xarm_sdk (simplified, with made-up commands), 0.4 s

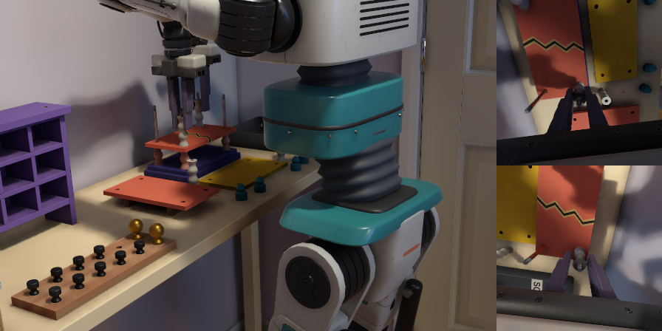R 602 -179 142, 0 0 -100, 98 18 0, 33. L 490 -13 141, 0 0 -100, -99 -17 0, 22. Base. Camera -673 1049 510, 64 -71 -29, -75 -66 -4
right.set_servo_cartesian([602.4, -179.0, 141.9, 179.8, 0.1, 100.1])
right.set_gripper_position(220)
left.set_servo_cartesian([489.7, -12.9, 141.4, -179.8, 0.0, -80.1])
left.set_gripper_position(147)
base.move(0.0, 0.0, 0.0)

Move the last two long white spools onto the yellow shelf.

right.set_servo_cartesian([602.5, -179.1, 142.9, 179.9, 0.0, 100.0])
right.set_gripper_position(1)
left.set_servo_cartesian([489.7, -12.9, 143.4, -179.8, 0.0, -80.1])
left.set_gripper_position(0)
base.move(0.1, 0.0, 0.0)
